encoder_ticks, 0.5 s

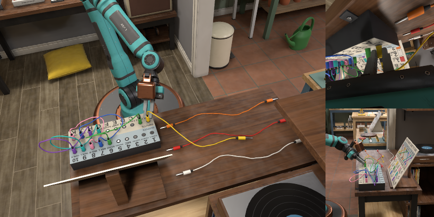R joints -41 -34 145 -61 42 84, 420 136 874, 81 -8 -58, 9 100 0, 13. Camera 1148 280 1726, -67 -7 -74, -5 100 -6
1587,1663,3699,1358,2529,2999,13

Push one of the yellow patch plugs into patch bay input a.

1589,1668,3703,1361,2526,3000,0
